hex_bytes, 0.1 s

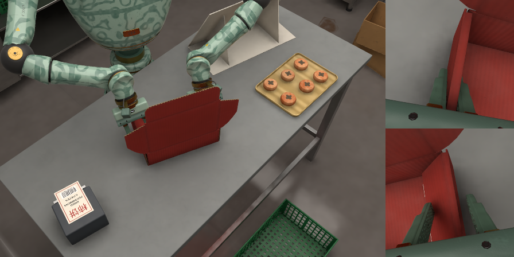R -171 1051 728, 27 87 -41, -91 9 -40, 50. L 57 1086 819, 20 84 -51, -92 -1 -38, 10. Base. Camera 1113, 0 81 59, 100 0 0

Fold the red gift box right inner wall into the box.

7DF8048507BA83C7FE94E800800800800800800EC4800800800
